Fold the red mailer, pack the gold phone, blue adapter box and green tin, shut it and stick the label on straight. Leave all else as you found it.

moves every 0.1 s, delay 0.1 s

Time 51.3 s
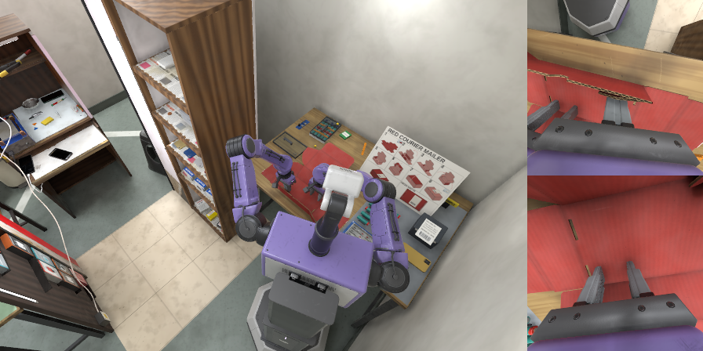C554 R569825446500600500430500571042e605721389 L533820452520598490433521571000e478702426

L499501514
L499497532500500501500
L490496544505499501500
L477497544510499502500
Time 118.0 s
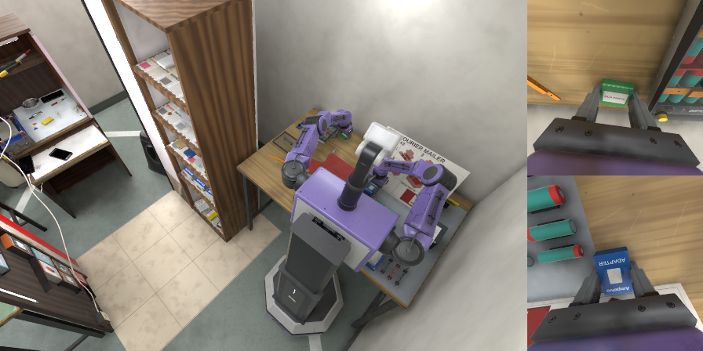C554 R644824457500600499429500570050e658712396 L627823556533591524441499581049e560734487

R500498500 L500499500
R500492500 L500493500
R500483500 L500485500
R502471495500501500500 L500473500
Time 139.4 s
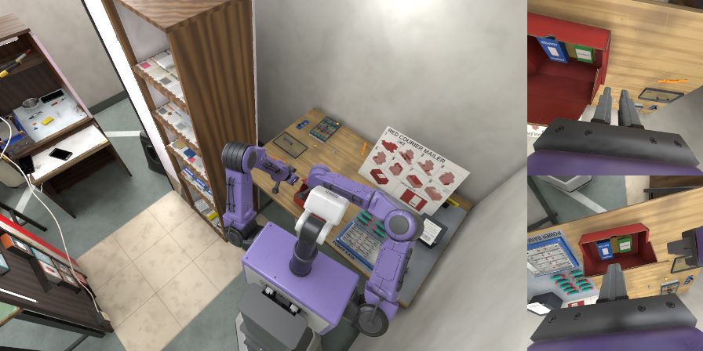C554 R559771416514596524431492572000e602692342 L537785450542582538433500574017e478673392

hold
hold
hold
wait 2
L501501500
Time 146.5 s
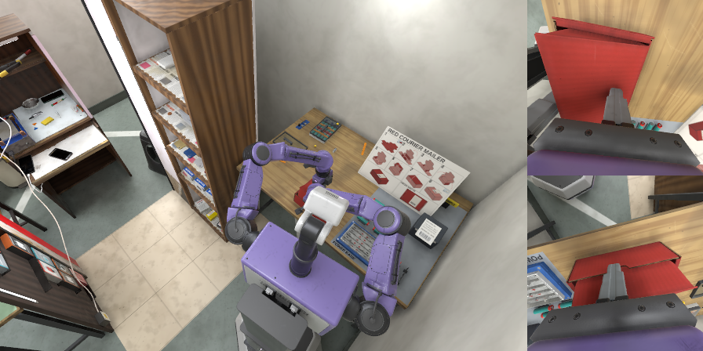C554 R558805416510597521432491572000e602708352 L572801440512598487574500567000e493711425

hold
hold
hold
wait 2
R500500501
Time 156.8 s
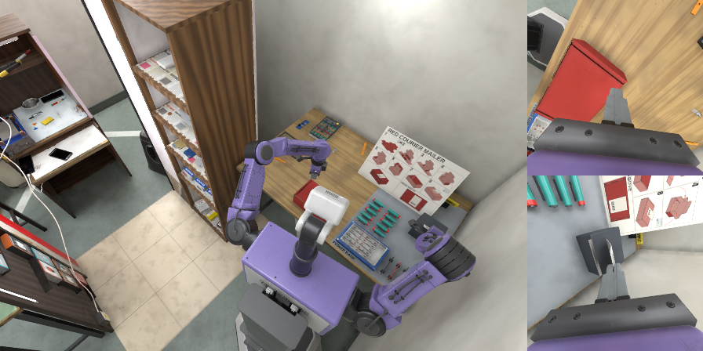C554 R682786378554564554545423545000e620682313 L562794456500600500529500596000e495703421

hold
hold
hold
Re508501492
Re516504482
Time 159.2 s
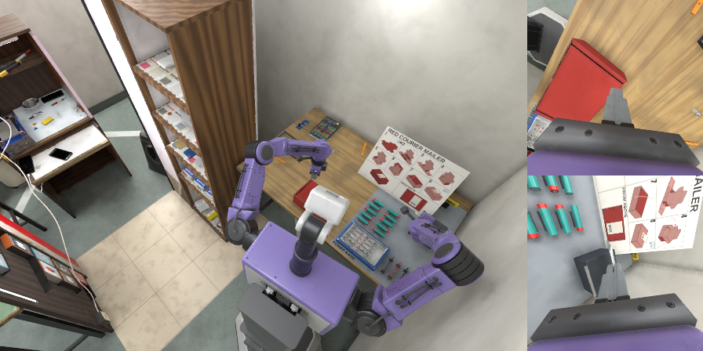C554 R674782395551564557542423548000e624684312 L563794456500600500529500596000e496703421

R441492561500496500500e498512525
R434495556500496500500e507518522
R431498548e513524520
R429500540e514530522
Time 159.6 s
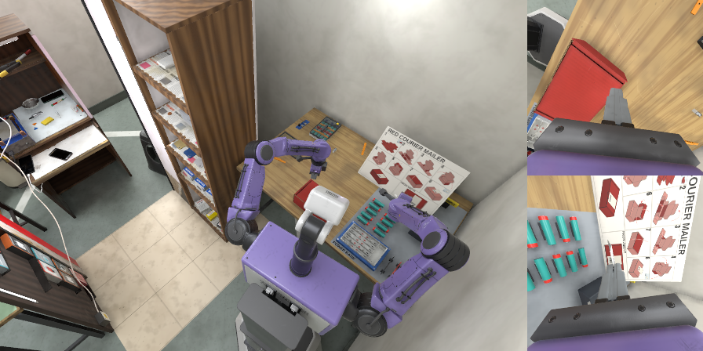C554 R651779419547565560539424551000e624690324 L562794456500600500529500596000e496703421

R426502533500500501500e510534526
R420503527500502501500e503536532
R415504520500503501500e496537536
R413504513500504500500e488537538
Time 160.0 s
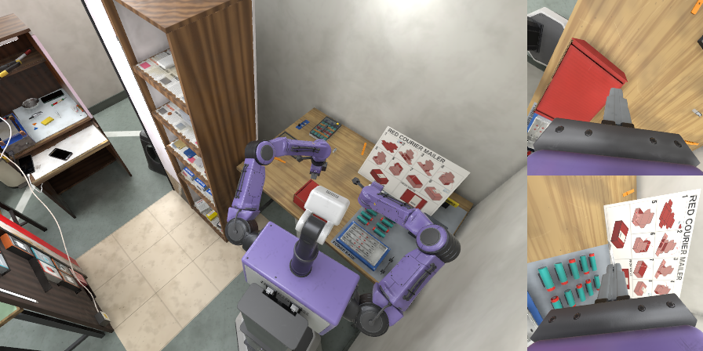C554 R623780431547565559541424551000e625703335 L563794456499600500529500596000e496703421

R416504504501505500500e481534537
R422504496501506500500e475529534
R429504490501506500500e473525530
R437503487500505501500e473521525
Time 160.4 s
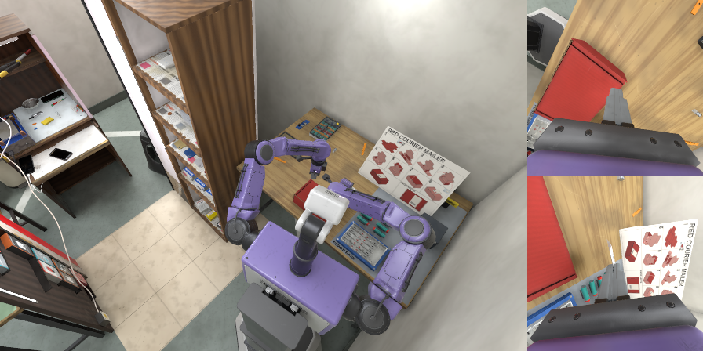C554 R593782433551565556544424548000e617714347 L562794456500600500529500596000e496703421

R447501486500504501500e475515519
R458500487500503500500e479511514
R469500489500502500500e484508510
R481500493e490505506
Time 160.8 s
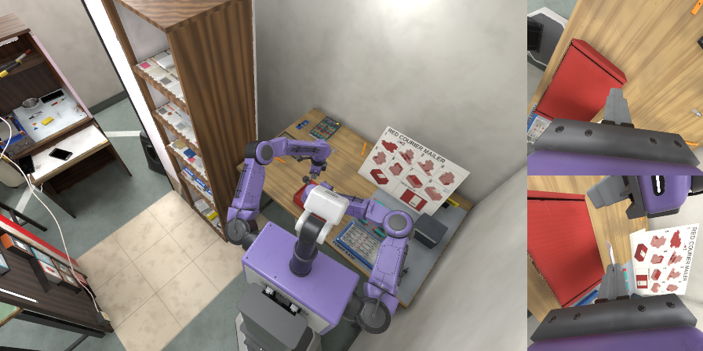C554 R576782429553566554546424546000e611718353 L562794456500600500529500596000e496703421

R492500496
hold
hold
hold
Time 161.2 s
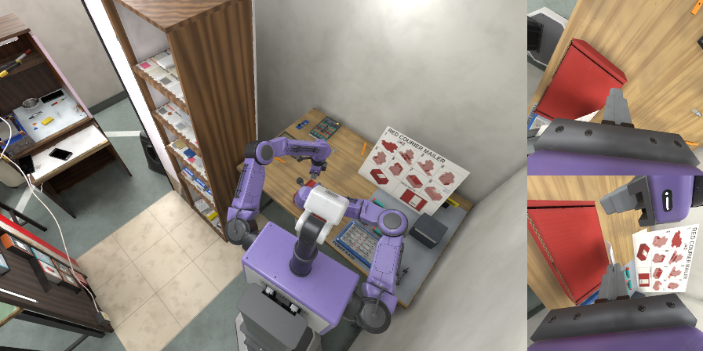C554 R571782427554566553547425546000e608719354 L563794456500600500529500596000e496703421

R499504499
R497508497
R494513494
R492516491
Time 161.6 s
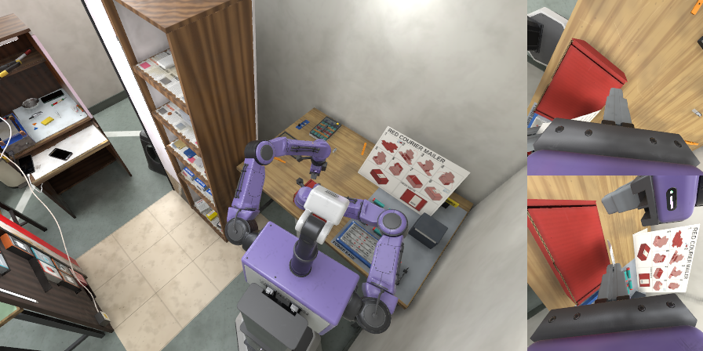C554 R571784426554566553547425546000e608720354 L563794456500600500529500596000e496703421

R489520489 L501500498
R488522488 L503501495
R489519489 L512504483500499500500
R493515492 L522507470500498500500
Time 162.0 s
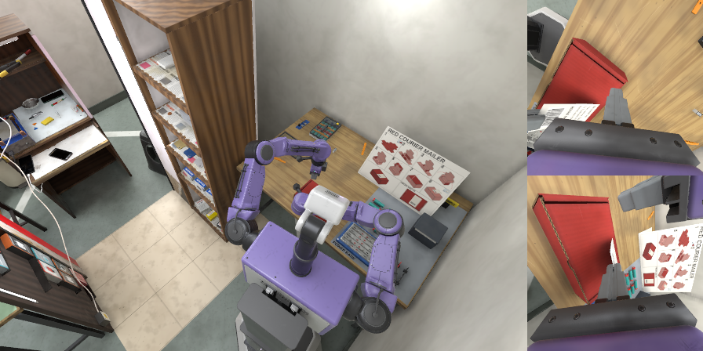C554 R567790423554566553547425546000e606722356 L563794455500600500529500596000e496703421

R496512495 L529510462
R497512496 L530511462500499500500
R497513496 L527513466500499499500
R496514496 L523514471
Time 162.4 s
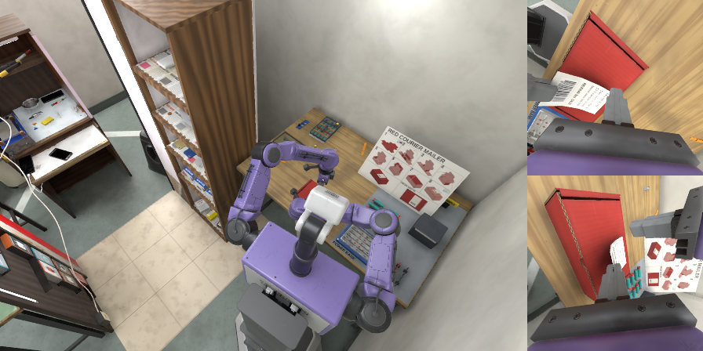C554 R565796420554566553547425546000e603726357 L573798442499600500527500596000e506702416

R496513497 L516513480
R497511498 L509511488
R498510498 L504510494
R498509498500500500500 L502509496
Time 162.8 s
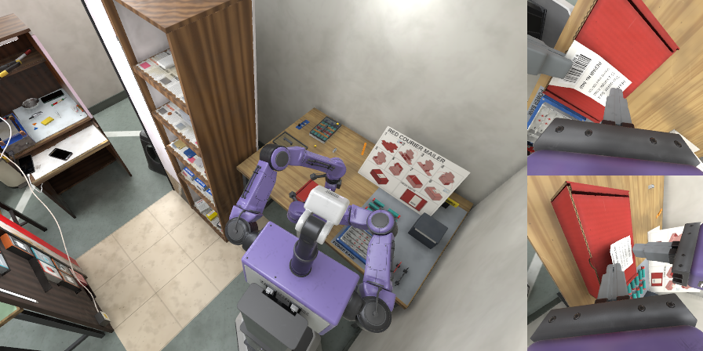C554 R564801419554566553547424546000e602728358 L579803435500600500527500596000e510703415

R498506499 L501508497e502507503
R499503499 L501508499
L500508500
R499501499499500500513 L500507501
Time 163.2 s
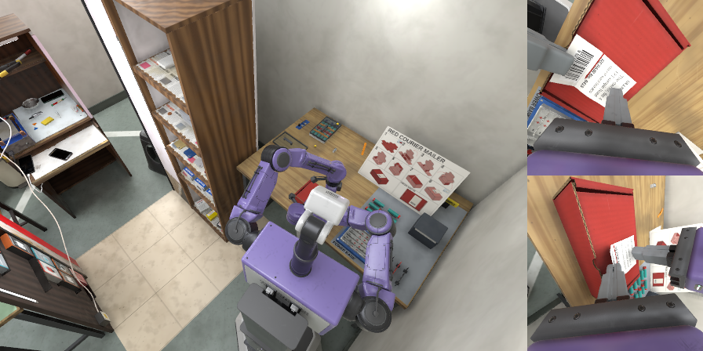C554 R564803419554565553546424545000e602729358 L579806434500600500527500596000e511705416

L500504500
hold
R500500501500500501500
R500500500
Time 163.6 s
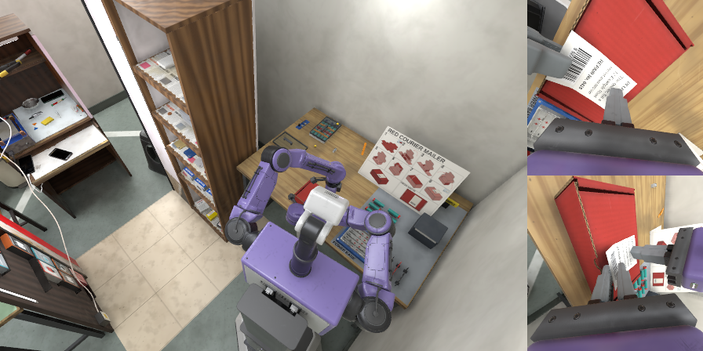C554 R563803419554565553546424546013e602729359 L579806434501600500527500596000e511705416

R497496497
R494492493
R491489491
R491489489 L499502499
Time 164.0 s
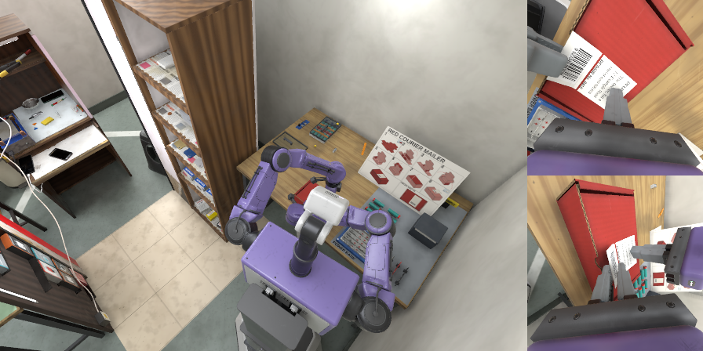C554 R562801418554565553547424546013e601728358 L579806434501600500527500596000e511705416

R492488483 L495496495
R496485475 L490490490
R505482468 L483492484
R514480465 L480499480
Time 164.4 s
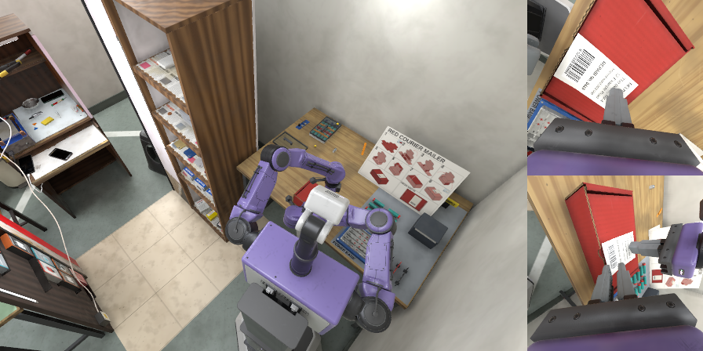C554 R559797412554566553547425546013e601724358 L578805433501600500527500596000e510703415

R520483471 L485506484
R521488479 L494508493
R521492485 L499508500
R521492486 L499506500
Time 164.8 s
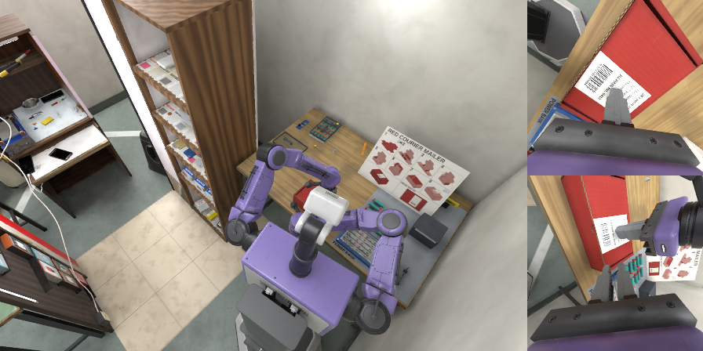C554 R565791401554565553547424546013e608717353 L572806427501600500527499596000e507699414

R524492485 L495496495
R528492484 L489490489
R530493485e527496481 L484492484
R527494487 L481500481
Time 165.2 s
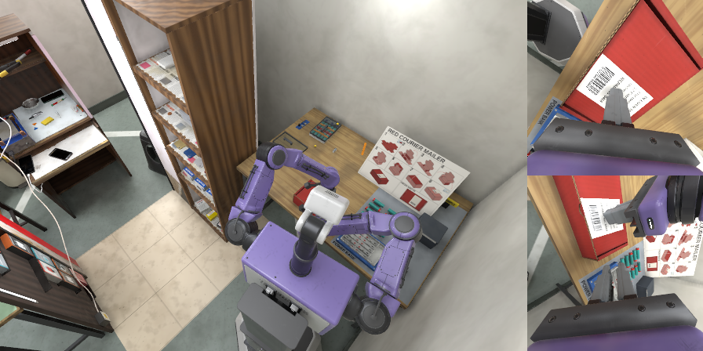C554 R573788396554566553547424546013e616714348 L571806426501600500527500596000e506698414

R518496492 L486507485
L493508493
L498508499
L499507501
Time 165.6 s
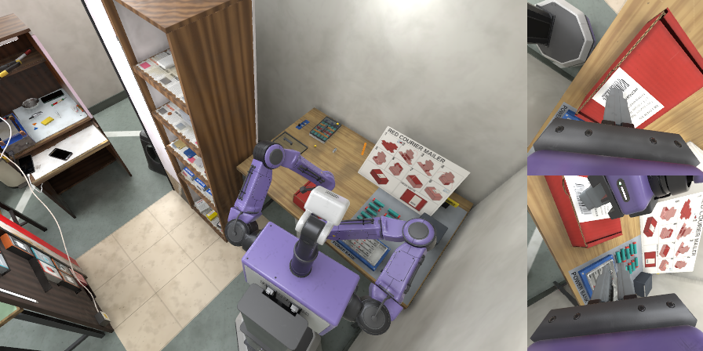C554 R581786392554566553547424546013e623713343 L566806421501600500527500596000e504695412

L500505500
R500500499
hold
hold
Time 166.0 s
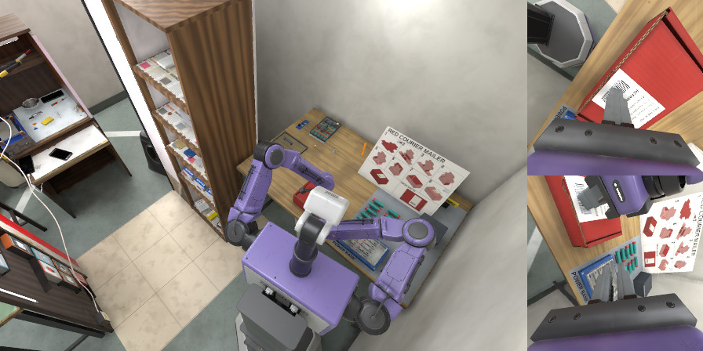C554 R581786392554565553547424546013e623713343 L566807421501600500527499596000e504695412

hold
hold
hold
R501500502
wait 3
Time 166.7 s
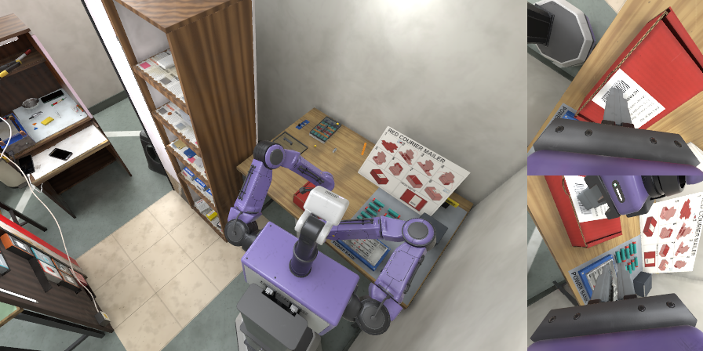C554 R581786392554565553547424546013e623713343 L566807421501600500527499596000e504695412

L500494500
R501501501500500500513 L499483501499500501517e490494500
L495467508e479488499
R500500500500500500515 L488456514500500501527e470485498
R499499499 L484451519
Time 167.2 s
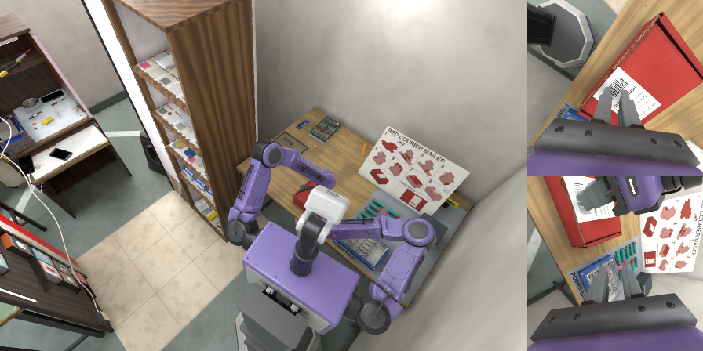C554 R581786393554566553547424546040e623713343 L565800422500600500527500596031e498691412

R499499499500500500515 L483450521500500500520
L484451522
L485454521
L489468515
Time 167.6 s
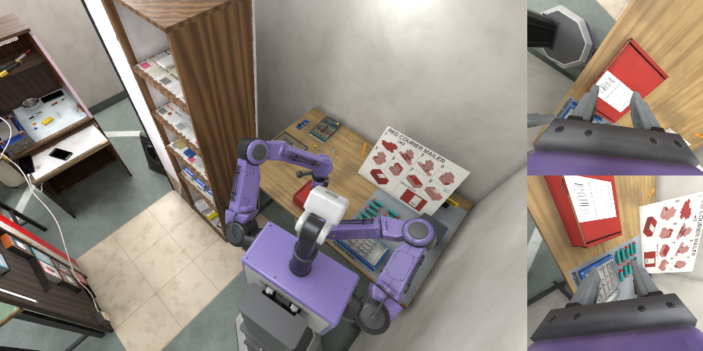C554 R581786392554566553547424546056e623713343 L559782430501600500527500596056e486686410

R500500500 L494483508
hold
hold
L500500500
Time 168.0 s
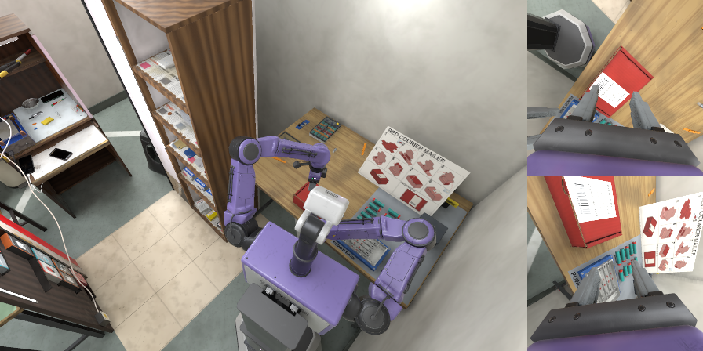C554 R581786392554565553547424546056e623713343 L556775433500600500527500596056e484685409

hold
hold
hold
hold
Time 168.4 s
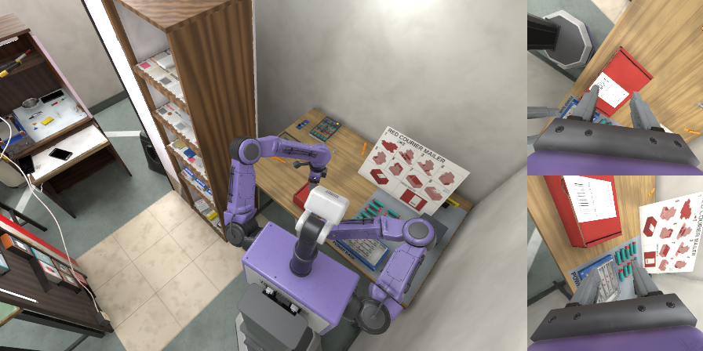C554 R581786392554566553547424546056e623713343 L556775433500600500527500596056e484685409

R499500499 L500500500
hold
hold
hold
hold
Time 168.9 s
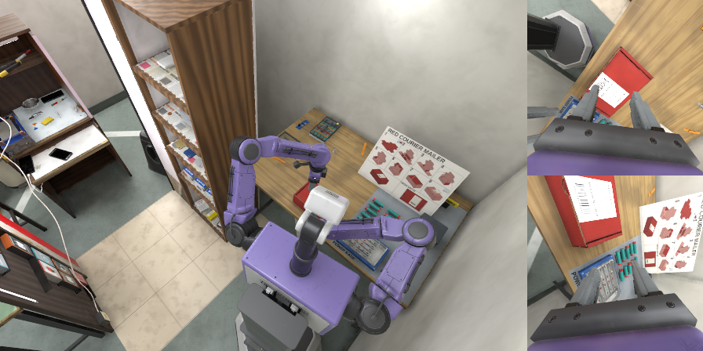C554 R581786392554566553547424546056e623713343 L556775433500600500527500596056e484685409

hold
hold
hold
hold
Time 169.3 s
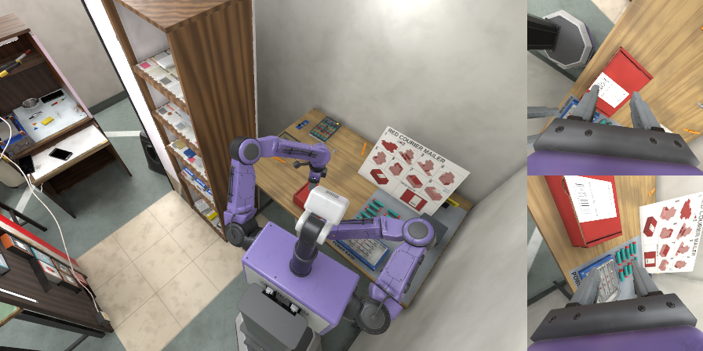C554 R581786392554566553547424546056e623713343 L556775433500600500527500596056e484685409

hold
hold
